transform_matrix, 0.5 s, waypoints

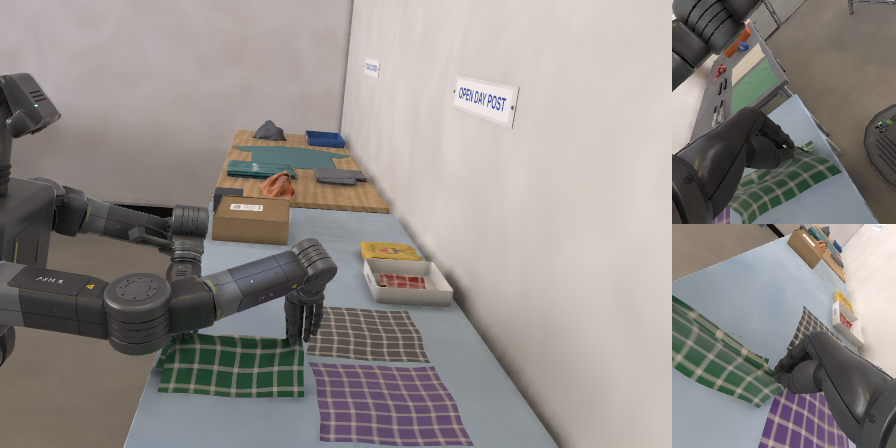R 621 -44 110, 0 0 -100, 0 100 0, 0, tips 15 40 125, 21 52 126, 4 51 126, -12 47 122, -27 49 109. L 387 -49 110, 0 0 -100, 0 100 0, 0, tips 15 -40 125, 22 -53 126, 3 -51 125, -12 -47 122, -28 -49 109. Base. Camera 545 -1159 674, 12 95 -28, 99 -10 10
right matrix: -1.000 -0.003 0.000 0.621 -0.003 1.000 0.001 -0.044 0.000 0.001 -1.000 0.110; gripper: 0.000; thumb: 0.015 0.040 0.125; index: 0.021 0.052 0.126; middle: 0.004 0.051 0.126; ring: -0.012 0.047 0.122; little: -0.027 0.049 0.109
left matrix: -1.000 -0.005 0.002 0.387 -0.005 1.000 -0.002 -0.049 -0.002 -0.002 -1.000 0.110; gripper: 0.000; thumb: 0.015 -0.040 0.125; index: 0.022 -0.053 0.126; middle: 0.003 -0.051 0.125; ring: -0.012 -0.047 0.122; little: -0.028 -0.049 0.109
base: 0.000 0.000 0.000

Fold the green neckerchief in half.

right matrix: -1.000 -0.003 0.001 0.621 -0.003 1.000 0.000 0.016 -0.001 0.000 -1.000 0.153; thumb: 0.018 0.064 0.115; index: 0.020 0.038 0.120; middle: 0.004 0.044 0.122
left matrix: -1.000 -0.004 0.000 0.387 -0.004 1.000 0.000 0.013 0.000 0.000 -1.000 0.153; thumb: 0.017 -0.065 0.115; index: 0.020 -0.037 0.120; middle: 0.004 -0.045 0.122
